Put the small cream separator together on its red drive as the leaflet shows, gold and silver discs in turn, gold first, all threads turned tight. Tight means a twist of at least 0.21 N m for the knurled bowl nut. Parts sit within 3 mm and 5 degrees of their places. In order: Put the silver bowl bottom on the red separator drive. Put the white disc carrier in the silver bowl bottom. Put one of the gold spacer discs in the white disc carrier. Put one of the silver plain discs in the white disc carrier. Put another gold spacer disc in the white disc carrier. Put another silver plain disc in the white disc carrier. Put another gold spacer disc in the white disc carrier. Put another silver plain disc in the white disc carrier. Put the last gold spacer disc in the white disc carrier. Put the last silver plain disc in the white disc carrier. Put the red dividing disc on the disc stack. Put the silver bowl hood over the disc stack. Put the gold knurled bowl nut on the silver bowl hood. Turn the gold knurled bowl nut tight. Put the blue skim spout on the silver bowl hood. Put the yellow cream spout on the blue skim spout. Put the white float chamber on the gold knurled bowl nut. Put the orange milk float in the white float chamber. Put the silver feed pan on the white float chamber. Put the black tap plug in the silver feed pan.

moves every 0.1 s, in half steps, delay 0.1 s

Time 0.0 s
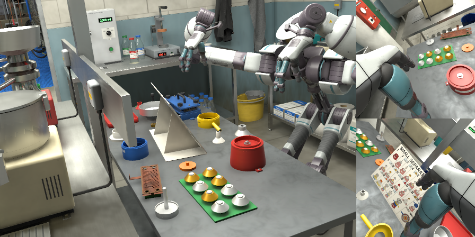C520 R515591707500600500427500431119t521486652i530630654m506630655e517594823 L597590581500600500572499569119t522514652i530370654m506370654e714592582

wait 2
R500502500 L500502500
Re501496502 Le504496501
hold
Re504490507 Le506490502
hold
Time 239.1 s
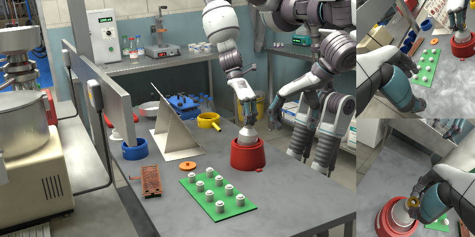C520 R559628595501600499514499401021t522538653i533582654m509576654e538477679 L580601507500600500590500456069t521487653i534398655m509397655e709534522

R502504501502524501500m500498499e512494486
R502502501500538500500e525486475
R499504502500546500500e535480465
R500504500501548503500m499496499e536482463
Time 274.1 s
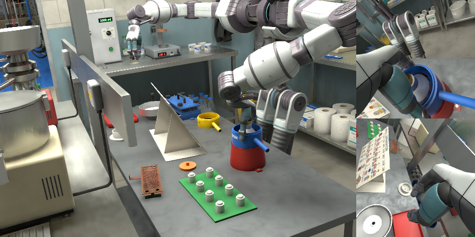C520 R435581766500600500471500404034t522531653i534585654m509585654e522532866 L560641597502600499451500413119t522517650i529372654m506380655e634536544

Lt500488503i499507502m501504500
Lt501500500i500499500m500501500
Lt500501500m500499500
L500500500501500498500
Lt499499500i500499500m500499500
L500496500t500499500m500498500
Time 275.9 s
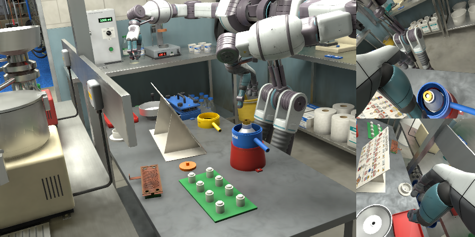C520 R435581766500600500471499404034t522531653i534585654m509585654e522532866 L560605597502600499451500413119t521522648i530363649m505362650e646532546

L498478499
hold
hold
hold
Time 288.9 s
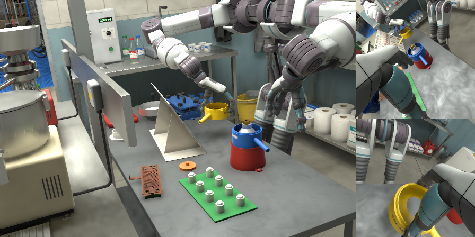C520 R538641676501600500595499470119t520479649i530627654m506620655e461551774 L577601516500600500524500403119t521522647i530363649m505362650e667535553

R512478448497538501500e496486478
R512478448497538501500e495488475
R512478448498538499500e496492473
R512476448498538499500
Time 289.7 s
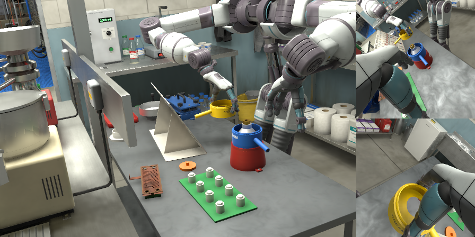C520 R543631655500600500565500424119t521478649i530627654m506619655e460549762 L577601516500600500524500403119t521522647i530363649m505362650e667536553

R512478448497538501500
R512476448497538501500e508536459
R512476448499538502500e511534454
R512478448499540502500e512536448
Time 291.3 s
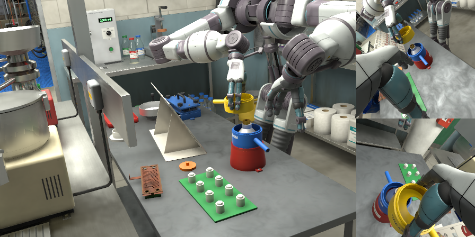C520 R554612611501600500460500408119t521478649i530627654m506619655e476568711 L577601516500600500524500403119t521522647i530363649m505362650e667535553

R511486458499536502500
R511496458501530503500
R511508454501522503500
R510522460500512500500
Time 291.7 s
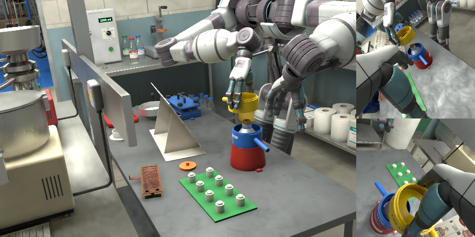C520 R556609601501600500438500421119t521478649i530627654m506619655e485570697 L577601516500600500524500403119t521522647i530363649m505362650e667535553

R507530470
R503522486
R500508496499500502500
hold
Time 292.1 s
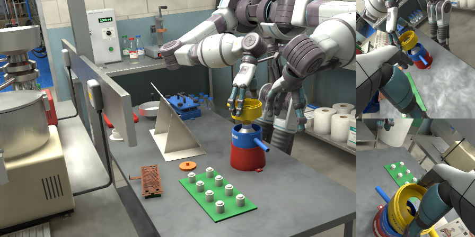C520 R558614595501600500434501425119t521478649i530627654m506619655e490573692 L577601516500600500524500403119t521522647i530363649m505362650e667535553

hold
R502516501501500503500e502498496
R501534498502500505500e505502496
R501550498e510528503
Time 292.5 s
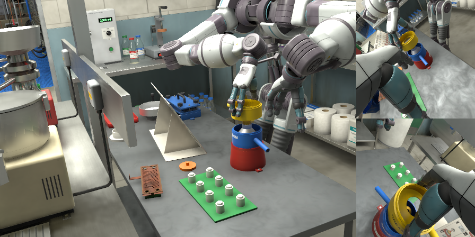C520 R558615595500600500434500425119t521478649i530627654m506619655e490572691 L577601516500600500524500403119t521522647i530363649m505362650e667535553

R500552500e519562515
R499546502e521570520
R500530500e517552516
R500522500e514536512
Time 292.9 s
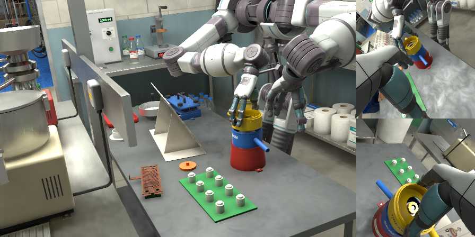C520 R558626595498600501434499425119t521478649i530627654m506619655e493582694 L577601516500600500524500403119t521522647i530363649m505362650e667535553

R502520501e513532509
R500512500e508520507
R500504500
hold
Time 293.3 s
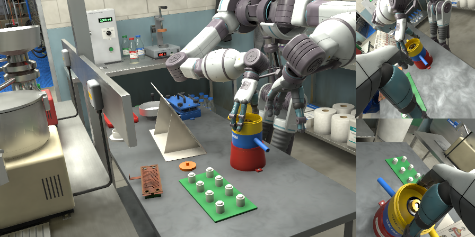C520 R558630595498600501434499425119t521478649i530627654m506619655e495589696 L577601516500600500524500403119t521522647i530363649m505362650e667535553

hold
R500502500t500514505i499492502m500497500
Rt500501500i500501500m500499500
Rt500499500m500501500
R500500500i500502499
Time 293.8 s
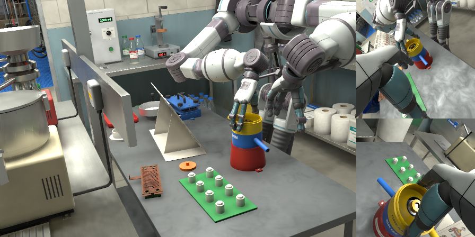C520 R558630595498600501434499425119t521477648i530627655m506619655e495589696 L577601516500600500524500403119t521522647i530363649m505362650e667535553

Rt500499500i500502499m500502500
R500494500i500503499m500502500
R500476500t500497497i500508497m500506500
R500450500t500495495i500515492m500513497
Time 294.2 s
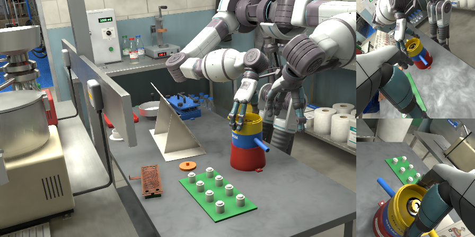C520 R558629595498600501434499425119t521475648i530628654m506622655e495589696 L577601516500600500524500403119t521522647i530363649m505362650e667535553

R499422502t500497497i500510495m500515495e492466485
R493408505t500502501i500504497m500511495e476434480
R474406518t501505503e452396492
R456418531503498499500t501505502m500502499e443406517
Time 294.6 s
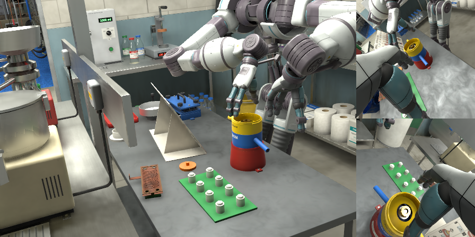C520 R557613595498600500434499425119t521473646i530638649m506637651e493581693 L577601516500600500524500403119t521522647i530363649m505362650e667535553

R440440540503488499500t501504501e438442555
R429468548501476498500e436474586
R417486557500472500500e431484611
R409496563500476500500e435490624
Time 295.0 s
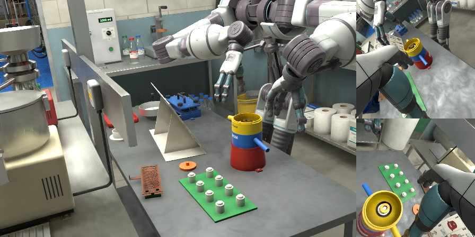C520 R544602604498600501443499418119t522478647i530638649m506638650e480567703 L577601516500600500524500403119t521522647i530363649m505362650e667535553

R407498563501478498500e443490631
R407500563501478498500e451490633
R406502565501478498500e459488635
R406500565501478498500e469486633
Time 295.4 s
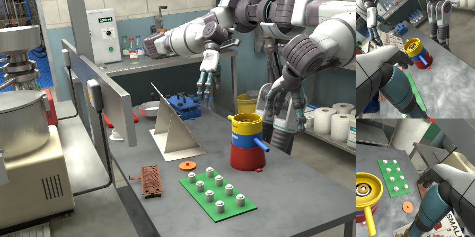C520 R524602618498600500458499409119t522478648i530638649m506638650e468565729 L577601516500600500524500403119t521522647i530363649m505362650e667535553

R407498563501476498500e477484631
R407498563501476498500e486482627
R407500563501478498500e494482621
R405498562500478500500e499480615
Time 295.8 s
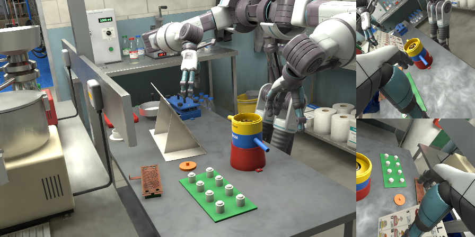C520 R505601631498600500474500403119t522478648i530638649m506638650e463561757 L577601516500600500524500403119t521522647i530363649m505362650e667535553

R407502563500478500500e503480608
R407500563501478498500
R407498563501478498500
R405498562501478498500
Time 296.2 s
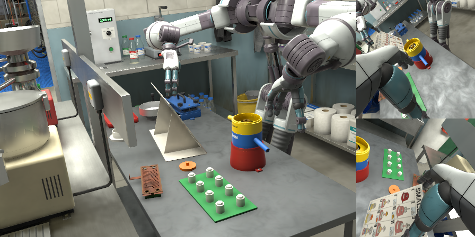C520 R485601645499600500490500400119t522478648i530638649m506638650e463557780 L577601516500600500524500403119t521522647i530363649m505362650e667535553

R407502563501478498500
R407502563500478500500
R407500563500478500500e513488552
R407498563502478501500e512488541
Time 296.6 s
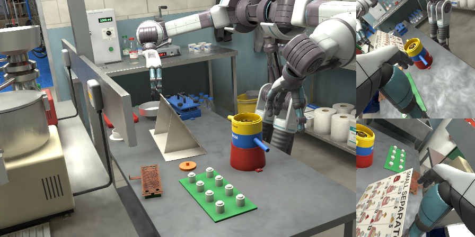C520 R465601658499600499507499400119t522478648i530638649m506638650e467555795 L577601516500600500524500403119t521522647i530363649m505362650e667535553

R407498563503478499500e511494531
R407500563501476498500e508498523
R408504562500476500500
R408504562502474501500
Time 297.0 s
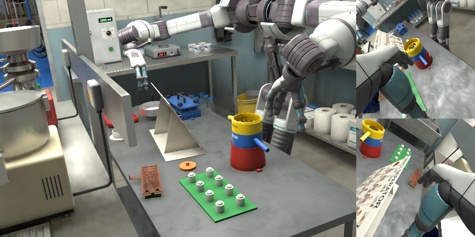C520 R446601672500600499524499403119t522478648i530638649m506638650e469554803 L577601516500600500524500403119t521522647i530363649m505362650e667535553

R411510559502470501500
R418520556503466499500
R425530550503470499500e493506476
R431536544502476501500e493504476
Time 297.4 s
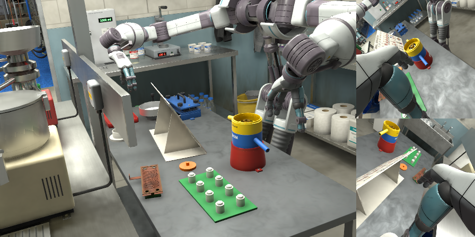C520 R428604684501600499545499410119t522478648i530638649m506638650e469556802 L577601516500600500524500403119t521522647i530363649m505362650e667535553

R437548541502486501500
R441562538
R449572536
R457578529
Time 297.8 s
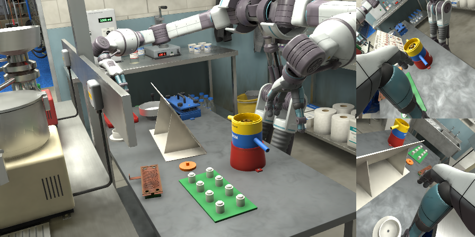C520 R415614693501600499552499415119t522478648i530638649m506638650e468559798 L577601516500600500524500403119t521522647i530363649m505362650e667535553

R468582521e502526488
R475584516e503526486
R483584511e504528484
R487582507e505530482
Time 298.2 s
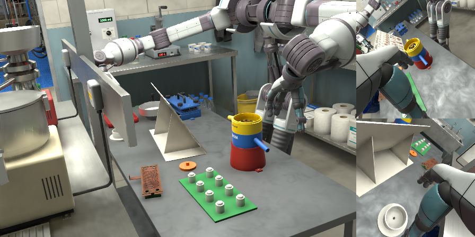C520 R408632698501600499552499415119t522478648i530638649m506638650e469565795 L577601516500600500524500403119t521522647i530363649m505362650e667535553

R493570505
R496552503
R497526501
R499510502
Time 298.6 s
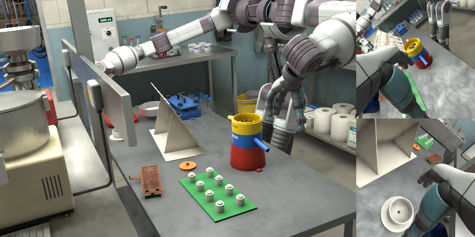C520 R407645698501600500552499414119t522478648i530638649m506638650e470571791 L577601516500600500524500403119t521522647i530363649m505362650e667535553

hold
hold
R505518498t500502501i500498501m500498501
R512536499t500506503i500494503m500495503
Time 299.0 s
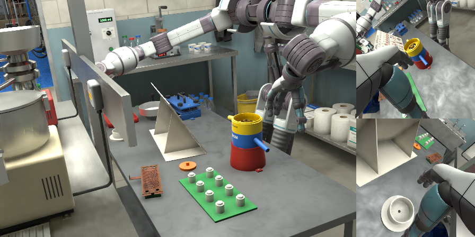C520 R406646699500600500552500414119t522478648i530638649m506638650e470571791 L577601516500600500524500403119t521522647i530363649m505362650e667535553

R516554500t500509504i500491504m500492504
R514558499t500511504i500490504m500490503
R510560499t500510503i500490503m500489502e507522492
R505556498i500493502m500494501
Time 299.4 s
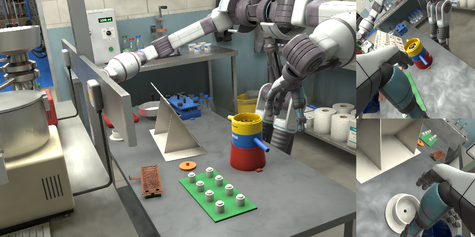C520 R410657698500600500552500414119t522488652i530627654m506628654e471576791 L577601516500600500524500403119t521522647i530363649m505362650e667535553

R499544497t499504501i500495501m500495500
R501538498t500492498i500499500m500500499
R500530500t500502501i500495501m500495500
R500522500t500503500i500499500m500499500 L500500500
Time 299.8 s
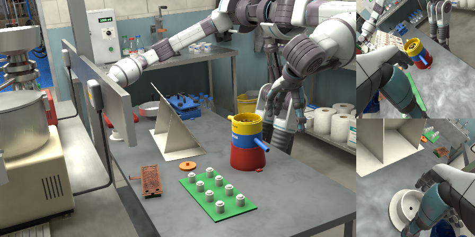C520 R410666698500600500552500414113t522489652i530622655m506623654e472580788 L577601516500600500524500403119t521522647i530363649m505362650e667535553

R500512500t500510502i500498500m500498500
Rt500514502i500494501m500497500
Rt500499499i500502499m500501500
Rt500496499i500503499
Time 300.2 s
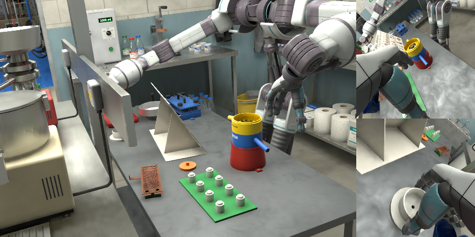C520 R410669698500600500552500414096t522501655i530616656m506619654e473582786 L577601516500600500524500403119t521522647i530363649m505362650e667535553

Rt500495499i500503499m500498500
Rt500502500i500496500m500495500
Rt500504500i500494500m500495500
Rt500504500i500495500m500495500
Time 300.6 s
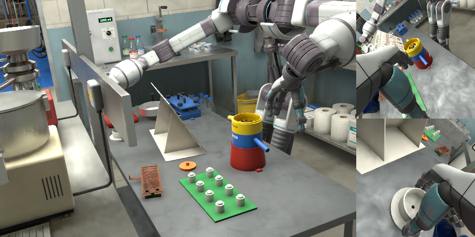C520 R410669698500600500552500414099t522498654i530617655m506617654e473582787 L577601516500600500524500403119t521522647i530363649m505362650e667535553

Rt500504500i500495500m500495500
Rt500504500i500495500m500495500
Ri500495500m500495500
Rt500503500i500495500m500495500
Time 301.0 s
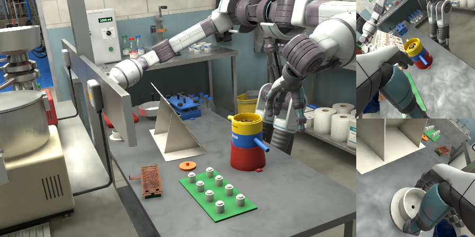C520 R410669698500600500552500414088t522503654i530611655m506611654e473582787 L577601516500600500524500403119t521522647i530363649m505362650e667535553

Rt500503500i500495500m500495500
Rt500503500i500495500m500495500
Rt500499500i500499500m500495500
Rm499500500
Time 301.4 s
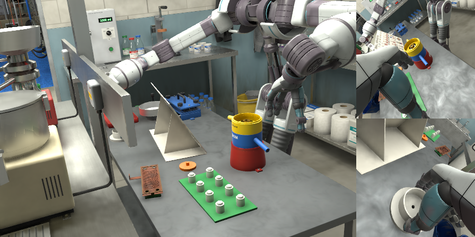C520 R410669698500600500552500414081t522505653i530606654m506605654e473582787 L577601516500600500524500403119t521522647i530363649m505362650e667535553

Rt500506500i500496500m500499500
Rt500514500i500492500m500498500
Rt500518500i500489500m500495499
Ri500489500m500494499
Rt501517499i500487499m500493499
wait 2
R500476500t501518500
